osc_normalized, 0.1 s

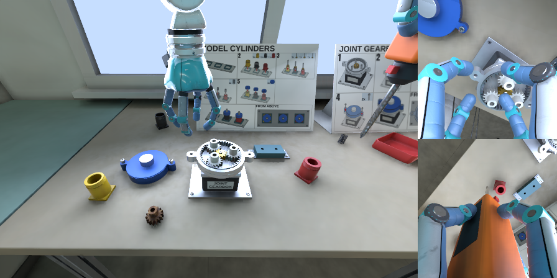R 373 -243 1164, 0 0 -100, 100 0 0, 35, tips 0 -24 122, 23 0 122, 0 24 122, -25 0 122. L 454 34 997, 0 -1 -100, 98 -19 0, 45, tips 0 29 123, 30 0 123, 0 -29 123, -29 0 123. Base. Head 0 35. Camera 164 0 1160, 82 0 -58, 0 -100 0

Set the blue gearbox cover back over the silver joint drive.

[0.000, 0.000, 0.000, 0.000, 0.000, 0.000, 0.68, 0.000, 0.000, 0.000, 0.000, 0.000, 0.000, 0.000, 0.000, 0.000, 0.000, 0.000, 0.000, 0.015, 0.140, -0.017, -0.001, 0.008, 0.054, 0.29, 0.000, 0.000, 0.000, 0.000, 0.000, 0.000, 0.000, 0.000, 0.000, 0.000, 0.000, 0.000, 0.000, 0.000, 0.000, 0.000, 0.000]
